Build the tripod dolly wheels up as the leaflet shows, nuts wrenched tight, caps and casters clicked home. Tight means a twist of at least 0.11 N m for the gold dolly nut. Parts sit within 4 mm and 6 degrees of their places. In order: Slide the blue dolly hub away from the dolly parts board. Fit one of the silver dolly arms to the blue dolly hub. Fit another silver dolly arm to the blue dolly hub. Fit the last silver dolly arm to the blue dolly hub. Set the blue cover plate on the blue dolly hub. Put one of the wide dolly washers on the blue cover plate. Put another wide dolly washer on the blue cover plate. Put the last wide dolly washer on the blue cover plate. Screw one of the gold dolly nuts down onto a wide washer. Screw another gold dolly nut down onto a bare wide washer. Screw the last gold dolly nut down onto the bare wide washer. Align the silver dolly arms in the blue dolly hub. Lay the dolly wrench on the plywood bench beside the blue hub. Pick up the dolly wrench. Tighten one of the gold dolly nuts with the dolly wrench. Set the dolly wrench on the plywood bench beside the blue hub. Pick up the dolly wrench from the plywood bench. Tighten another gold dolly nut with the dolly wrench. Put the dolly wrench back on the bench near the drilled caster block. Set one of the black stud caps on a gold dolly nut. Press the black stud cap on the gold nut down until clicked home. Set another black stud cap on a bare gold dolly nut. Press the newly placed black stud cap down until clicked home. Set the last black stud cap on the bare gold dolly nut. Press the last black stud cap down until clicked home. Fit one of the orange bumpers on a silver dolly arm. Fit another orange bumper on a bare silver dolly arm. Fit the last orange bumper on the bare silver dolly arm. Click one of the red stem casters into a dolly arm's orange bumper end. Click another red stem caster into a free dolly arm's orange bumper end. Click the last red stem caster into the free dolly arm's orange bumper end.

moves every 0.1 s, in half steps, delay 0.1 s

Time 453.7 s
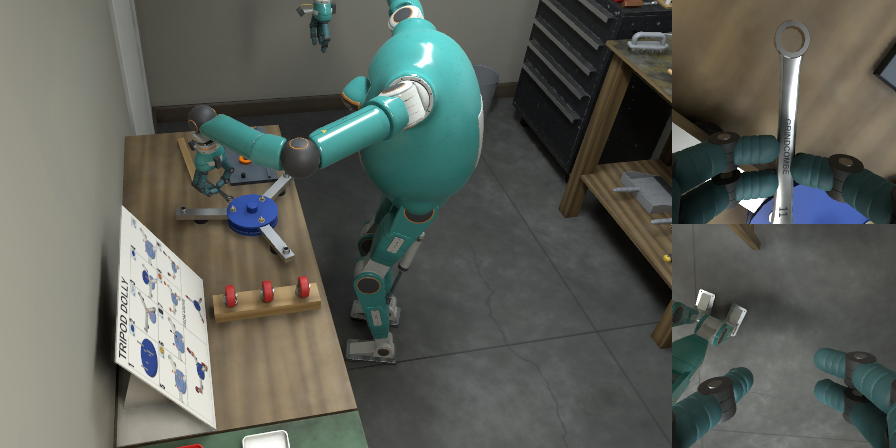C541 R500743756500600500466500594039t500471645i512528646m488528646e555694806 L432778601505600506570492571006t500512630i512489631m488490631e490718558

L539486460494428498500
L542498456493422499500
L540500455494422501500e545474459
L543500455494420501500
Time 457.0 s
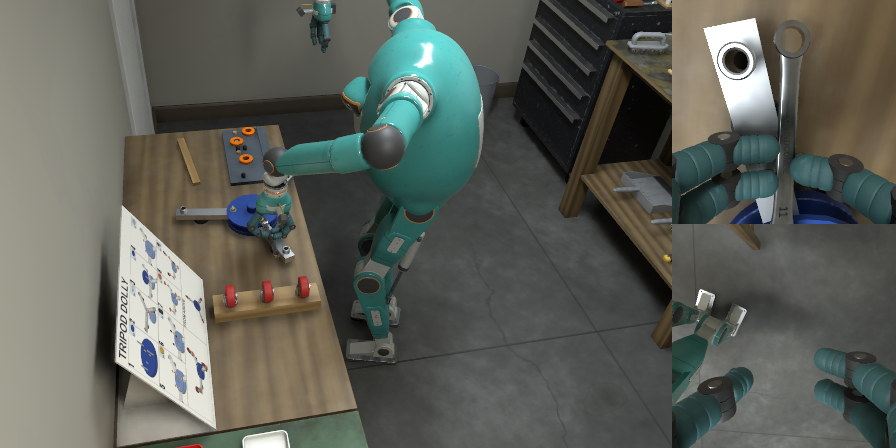C541 R501743756500600500466500594039t500471645i512528646m488528646e555694806 L471785563490599495406489469006t500512630i512489631m488490631e534692534

L493502509
L494500508
hold
L501500498
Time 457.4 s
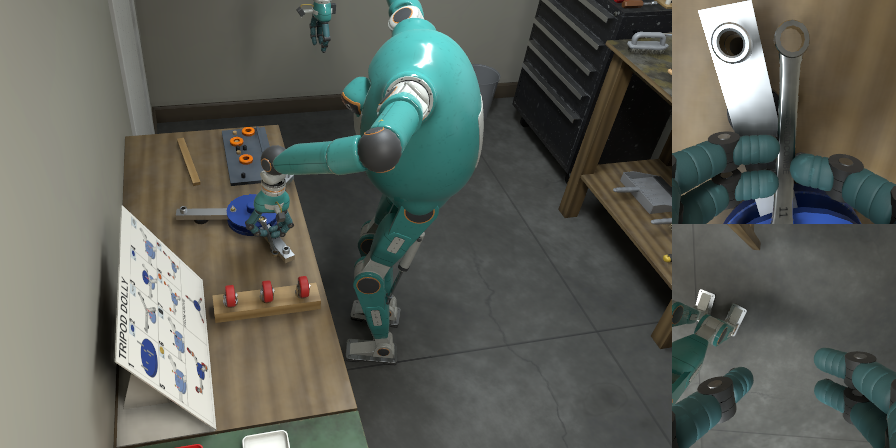C541 R501743755500600500466500594039t500471645i512528646m488528646e555694806 L470785564490599494406489469006t500512630i512489631m488490631e532693534

L501500498
hold
hold
hold
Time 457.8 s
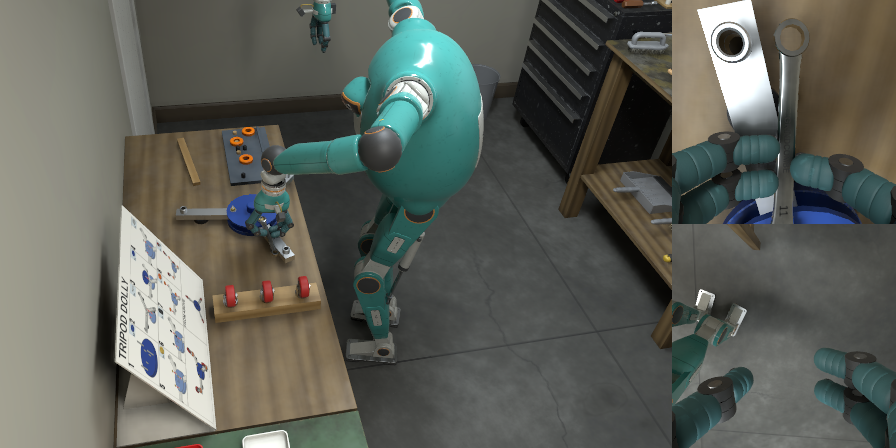C541 R501743756500600500466500594039t500471645i512528646m488528646e555694806 L470785564490599495406489469006t500512630i512489631m488490631e532693534

hold
L494500498500512500500
L488500496500524500500
L484500495500528500500
L482500496500528500500
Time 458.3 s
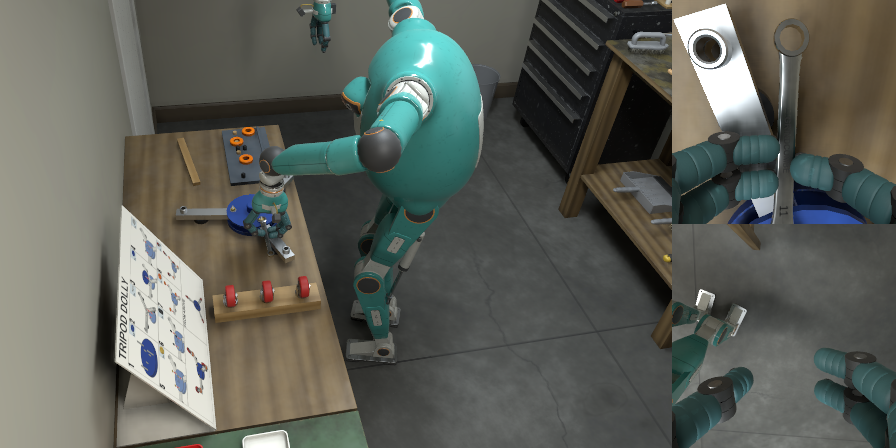C541 R501743756500600500466500594039t500471645i512528646m488528646e555694806 L468785564490599496403489480006t500512630i512489631m488490631e532694534

L482500496500530500500
L484500498500528500500
L490500500500516500500
hold
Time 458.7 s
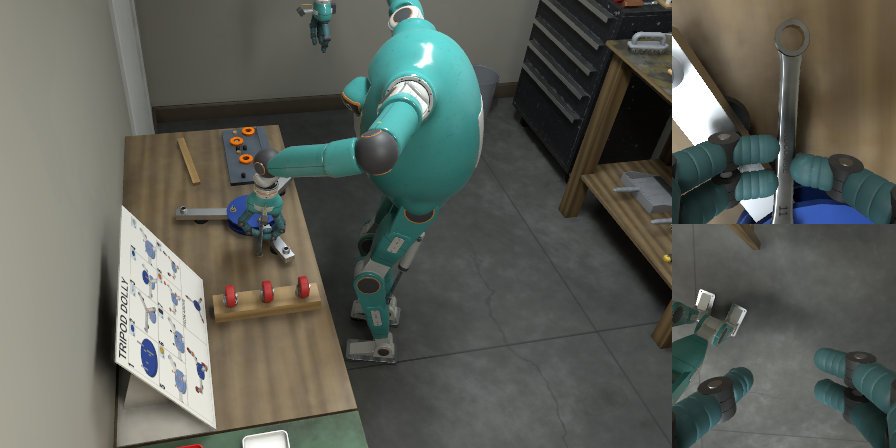C541 R501743756500600500466500594039t500471645i512528646m488528646e555694806 L465785563489599498401489500006t500512630i512489631m488490631e531695534

hold
L493498499502512501500
L486498499502524501500
L482500501500528500500
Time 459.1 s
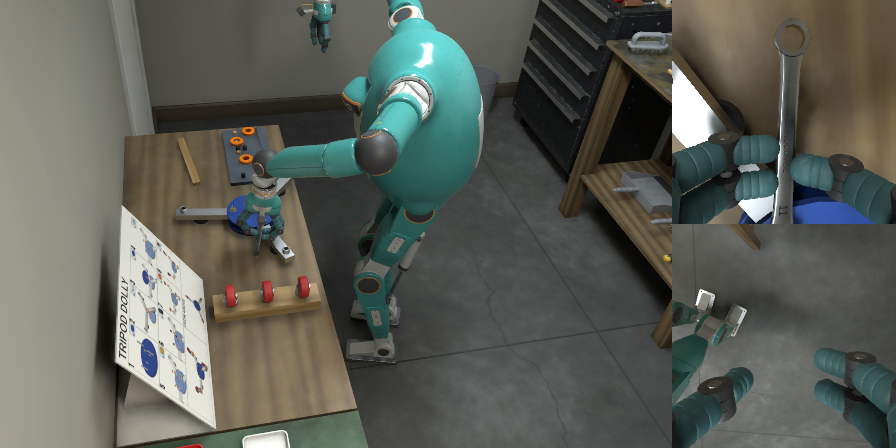C541 R501743756500600500466500594039t500471645i512528646m488528646e555694806 L464785563489599499401489507006t500512630i512489631m488489631e531695534

L483500502500528500500
L483500502500528500500
L483500502499526502500
L489500501499516502500
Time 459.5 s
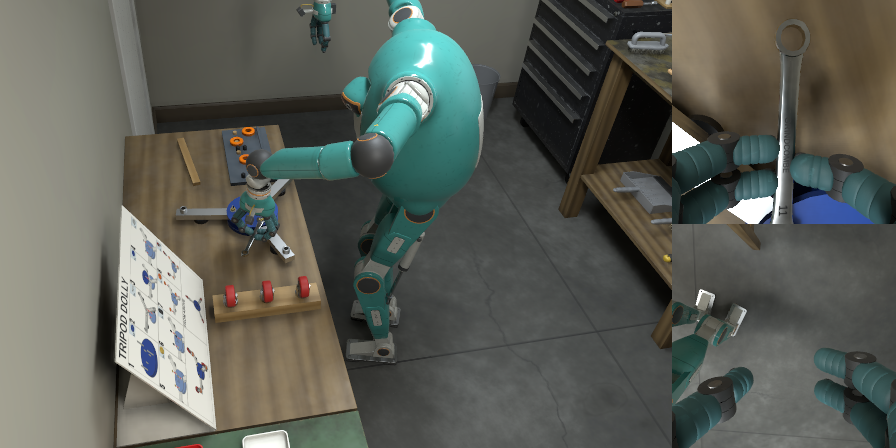C541 R501743756500600500466500594039t500471645i512528646m488528646e555694806 L460785564489599501404489528006t500512630i512489631m488489631e529697534

hold
hold
L492500501500512500500i500504499m500507496
L485500503500524500500
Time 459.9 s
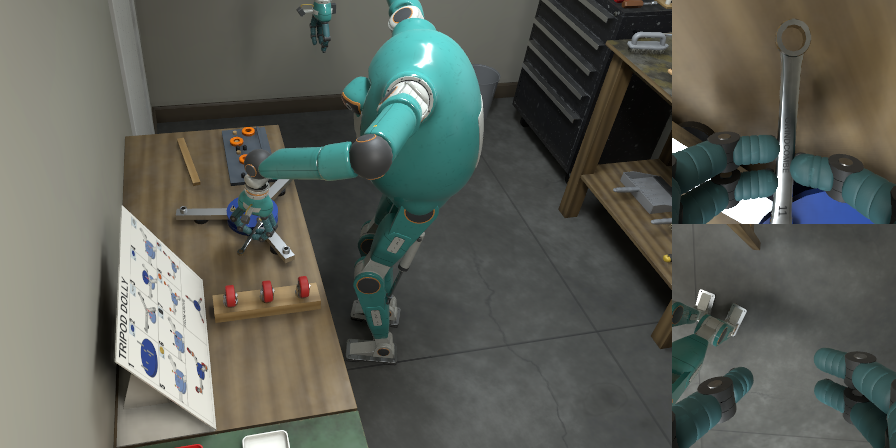C541 R501743756500600500466500594039t500471645i512528646m488528646e555694806 L460785564489599502406489533006t500512630i512489631m488489631e528698534

L482500506500528500500
L482500506500528500500
L484500508502528501500
L484498508502528501500
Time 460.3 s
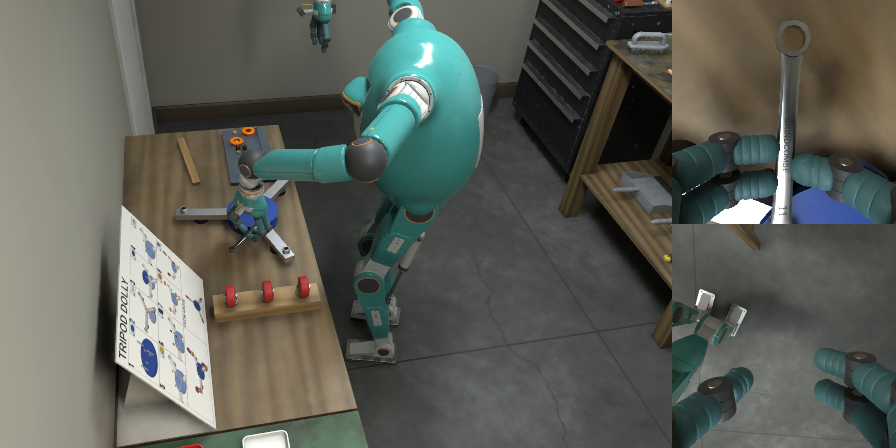C541 R501743756500600500466500594039t500471645i512528646m488528646e555694806 L456785565490599504416489553006t500512630i512489631m488489631e526701534

L488498506500518500500
hold
hold
hold
L500498497502492501500
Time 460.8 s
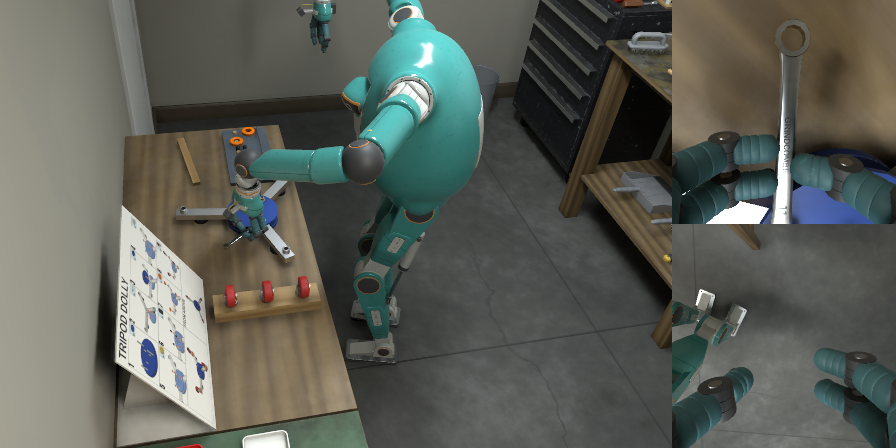C541 R501743756500600500466500594039t500471645i512528646m488528646e555694806 L455785566491599505422489562006t500512630i512489631m488489631e524702535

L504500495502486501500
L502500491500488500500
L497500488
L492500484
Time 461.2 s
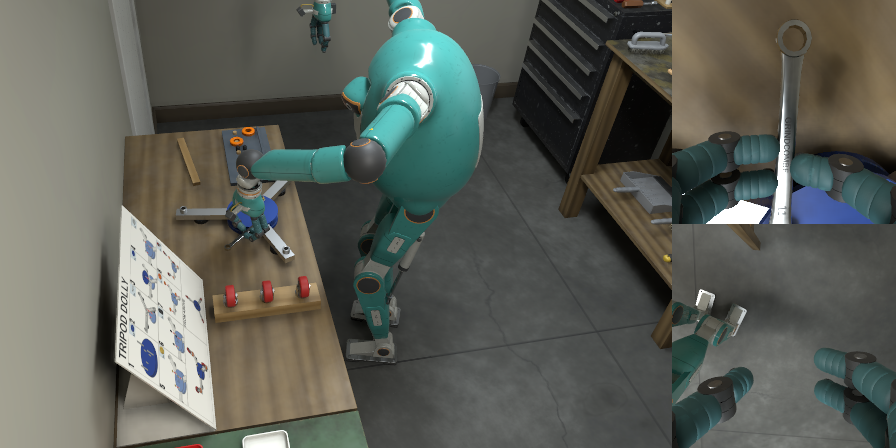C541 R501743756500600500466500594039t500471645i512528646m488528646e555694806 L455785565490599505418489557006t500512630i512489631m488489631e525701534

L492500484
L495500491
hold
hold
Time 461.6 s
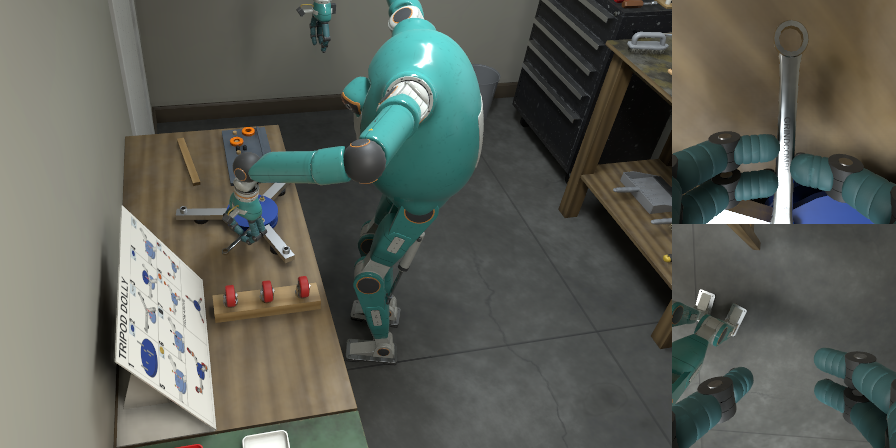C541 R501743756500600500466500594039t500471645i512528646m488528646e555694806 L454785562490599505418489556006t500512630i512489632m488490631e525702534

hold
Li500505497
Le505508497
Le506518495
Le506520495
